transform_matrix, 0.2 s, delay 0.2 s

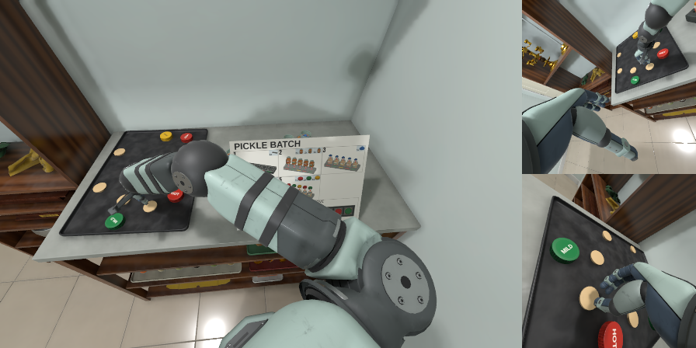R 663 25 70, -1 0 -100, 98 18 -1, 15, tips 13 25 105, 20 53 106, 5 53 105, -8 34 55. L 379 230 321, 0 0 -100, -100 0 0, 81, tips 13 10 103, 18 -89 104, 3 -89 105, -11 -90 102. Base. Head -39 49. Camera 115 -47 639, 51 -41 -75, -63 -78 0
right matrix: -0.184 0.983 -0.006 0.663 0.983 0.184 -0.004 0.025 -0.003 -0.006 -1.000 0.070; gripper: 0.015; thumb: 0.013 0.025 0.105; index: 0.020 0.053 0.106; middle: 0.005 0.053 0.105; ring: -0.008 0.034 0.055
left matrix: -0.002 -1.000 0.000 0.379 -1.000 0.002 -0.002 0.230 0.002 0.000 -1.000 0.321; gripper: 0.081; thumb: 0.013 0.010 0.103; index: 0.018 -0.089 0.104; middle: 0.003 -0.089 0.105; ring: -0.011 -0.090 0.102
base: 0.000 0.000 0.000
head: -0.676 0.849

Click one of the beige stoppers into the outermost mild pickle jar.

right matrix: -0.184 0.983 -0.005 0.662 0.983 0.184 -0.004 0.023 -0.003 -0.006 -1.000 0.068; gripper: 0.021; thumb: 0.013 0.021 0.105; index: 0.020 0.057 0.106; middle: 0.005 0.057 0.106
left matrix: -0.002 -1.000 0.000 0.379 -1.000 0.002 0.000 0.230 0.000 0.000 -1.000 0.321
head: -0.674 0.849
